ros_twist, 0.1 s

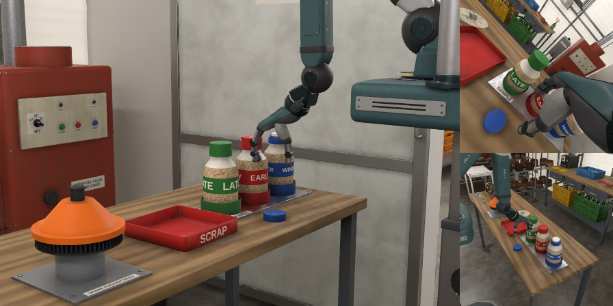R 428 58 147, 0 -1 -100, 99 12 0, 76, tips 15 1 124, 21 93 125, 4 92 125. Camera -489 1267 430, 65 -74 -17, -75 -66 0

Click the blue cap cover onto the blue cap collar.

twist: {linear: {x: -0.067, y: 0.058, z: -0.210}, angular: {x: 0.00, y: 0.00, z: 0.26}}
gripper: {position: 0.076}
thumb: {thumb_x: 0.000, thumb_y: 0.000, thumb_z: 0.000}
index: {index_x: 0.000, index_y: 0.000, index_z: 0.000}
middle: {middle_x: 0.000, middle_y: 0.000, middle_z: 0.000}
